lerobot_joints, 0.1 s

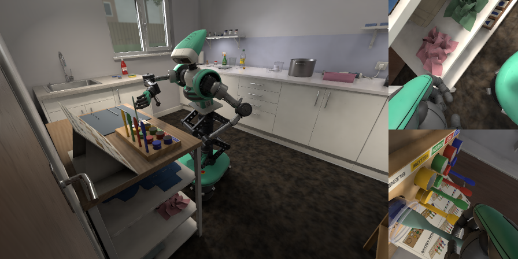R joints 99 11 -89 101 14 -46 -5, 570 204 1004, 96 12 -24, -12 99 -1, 1, tips 18 34 106, 19 56 108, 7 44 64, -10 43 56, -22 42 51. L joints -42 28 9 117 25 -52 7, 173 334 515, -43 0 -90, -90 0 43, 12, tips 17 -28 107, 18 -67 108, 6 -43 74, -10 -40 66, -22 -39 59. Torso joints 168. Base. Camera 669 1226 1347, -38 -80 -46, -90 44 -3
{"right_j1.pos": 99.3, "right_j2.pos": 11.4, "right_j3.pos": -88.5, "right_j4.pos": 100.9, "right_j5.pos": 13.6, "right_j6.pos": -46.1, "right_j7.pos": -4.9, "right_grip.pos": 1, "right_thumb_x.pos": 17.5, "right_thumb_y.pos": 33.9, "right_thumb_z.pos": 106.4, "right_index_x.pos": 18.6, "right_index_y.pos": 56.3, "right_index_z.pos": 108.3, "right_middle_x.pos": 6.6, "right_middle_y.pos": 44.4, "right_middle_z.pos": 63.8, "right_ring_x.pos": -9.8, "right_ring_y.pos": 43.0, "right_ring_z.pos": 56.3, "right_little_x.pos": -21.8, "right_little_y.pos": 42.1, "right_little_z.pos": 51.1, "left_j1.pos": -42.3, "left_j2.pos": 28.4, "left_j3.pos": 9.4, "left_j4.pos": 117.3, "left_j5.pos": 25.1, "left_j6.pos": -51.8, "left_j7.pos": 6.7, "left_grip.pos": 13, "left_thumb_x.pos": 17.1, "left_thumb_y.pos": -27.7, "left_thumb_z.pos": 106.7, "left_index_x.pos": 17.5, "left_index_y.pos": -66.7, "left_index_z.pos": 107.6, "left_middle_x.pos": 6.5, "left_middle_y.pos": -43.1, "left_middle_z.pos": 74.1, "left_ring_x.pos": -10.1, "left_ring_y.pos": -40.4, "left_ring_z.pos": 66.3, "left_little_x.pos": -21.6, "left_little_y.pos": -38.6, "left_little_z.pos": 59.5, "t1.pos": 167.7, "forward.pos": 0.0, "left.pos": 0.0, "turn_left.pos": 0.0}

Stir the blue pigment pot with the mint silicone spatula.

{"right_j1.pos": 99.4, "right_j2.pos": 13.2, "right_j3.pos": -88.7, "right_j4.pos": 102.6, "right_j5.pos": 13.6, "right_j6.pos": -46.1, "right_j7.pos": -4.8, "right_grip.pos": 0, "right_thumb_x.pos": 17.6, "right_thumb_y.pos": 36.9, "right_thumb_z.pos": 104.5, "right_index_x.pos": 19.6, "right_index_y.pos": 51.3, "right_index_z.pos": 105.4, "right_middle_x.pos": 6.6, "right_middle_y.pos": 44.4, "right_middle_z.pos": 63.9, "right_ring_x.pos": -10.0, "right_ring_y.pos": 43.2, "right_ring_z.pos": 57.0, "right_little_x.pos": -21.5, "right_little_y.pos": 42.2, "right_little_z.pos": 51.2, "left_j1.pos": -42.3, "left_j2.pos": 28.4, "left_j3.pos": 9.4, "left_j4.pos": 117.3, "left_j5.pos": 25.2, "left_j6.pos": -51.9, "left_j7.pos": 6.7, "left_grip.pos": 13, "left_thumb_x.pos": 17.0, "left_thumb_y.pos": -27.7, "left_thumb_z.pos": 106.7, "left_index_x.pos": 16.7, "left_index_y.pos": -66.6, "left_index_z.pos": 107.5, "left_middle_x.pos": 6.5, "left_middle_y.pos": -43.1, "left_middle_z.pos": 74.2, "left_ring_x.pos": -10.2, "left_ring_y.pos": -39.7, "left_ring_z.pos": 65.9, "left_little_x.pos": -21.4, "left_little_y.pos": -38.6, "left_little_z.pos": 59.5, "t1.pos": 167.4, "forward.pos": -0.1, "left.pos": 0.0, "turn_left.pos": 0.0}
